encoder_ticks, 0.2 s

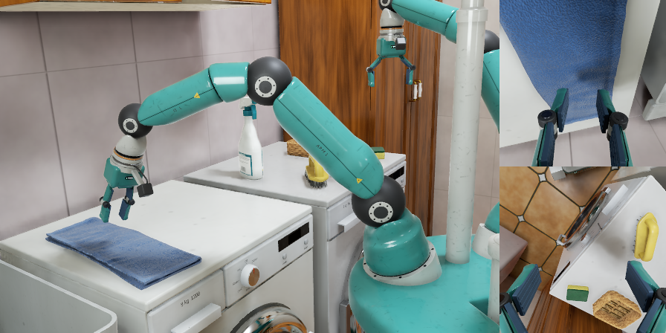R joints -33 35 44 -18 111 40, 475 -59 299, 0 0 -100, 21 98 0, 96. L joints 67 15 78 -1 47 -44, 281 733 91, 25 30 -92, -44 88 17, 34. Torso joints 449. Camera -825 674 469, 94 -22 -26, -24 -97 -5
1670,2447,2551,1844,3310,2507,96,2805,2218,2934,2042,2580,1542,34,449

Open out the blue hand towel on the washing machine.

1670,2447,2551,1844,3310,2507,96,2863,2235,2892,2030,2679,1528,34,449
